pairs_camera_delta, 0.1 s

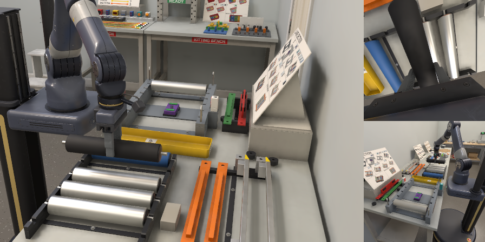R -184 71 1047, -2 91 41, -17 40 -90, 50. Base. Camera 666, 3 -91 -42

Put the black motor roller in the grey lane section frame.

position x=+15 y=-33 z=+55 rotation rx=+0.3 ry=-0.1 rz=+0.0 grip=-10 | base forward=+0 left=+0 turn_left=+0.0
